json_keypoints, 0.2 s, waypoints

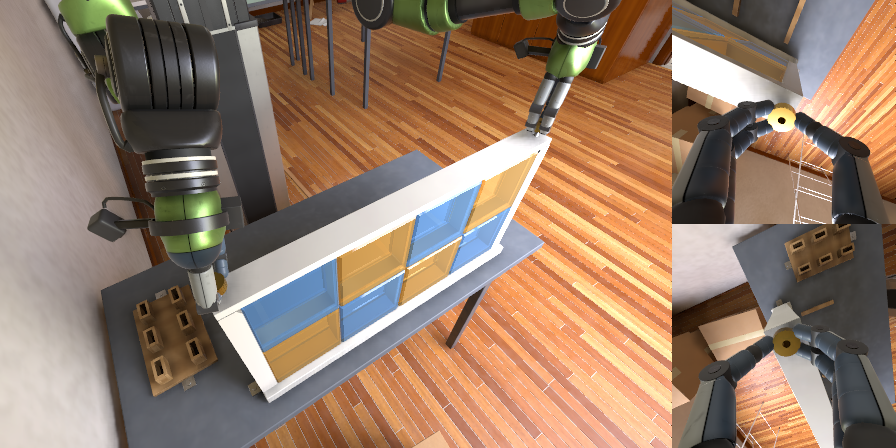R 605 -232 363, -8 -12 -99, -96 29 5, 19, tips 0 -18 144, 12 18 146, -12 18 146. L 601 392 360, 6 -5 -100, -33 94 -7, 19, tips 0 18 144, 12 -19 146, -12 -17 145. Base. Camera 875 -213 706, -58 34 -74, 53 85 -3
{"right": {"points": [615.4, -218.0, 482.2, 624.3, -237.7, 362.6, 586.7, -226.5, 364.4], "thumb": [0.0, -18.2, 144.3], "index": [11.5, 18.1, 146.4], "middle": [-11.5, 18.1, 145.8]}, "left": {"points": [592.9, 398.7, 480.0, 594.2, 410.6, 359.1, 607.1, 374.2, 361.8], "thumb": [0.0, 18.0, 143.7], "index": [11.5, -18.7, 145.7], "middle": [-11.5, -17.0, 145.2]}, "base": [0.0, 0.0, 0.000]}

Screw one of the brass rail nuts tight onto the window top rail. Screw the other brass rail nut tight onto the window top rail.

{"right": {"points": [617.4, -216.4, 482.6, 619.4, -234.2, 363.4, 595.8, -227.2, 364.5], "thumb": [0.0, 5.9, 133.2], "index": [11.5, -4.7, 136.5], "middle": [-11.5, -3.1, 136.9]}, "left": {"points": [592.5, 398.1, 480.0, 596.2, 403.1, 359.6, 604.2, 380.7, 361.3], "thumb": [0.0, -5.9, 132.6], "index": [11.5, 4.0, 135.9], "middle": [-11.5, 2.6, 136.6]}}
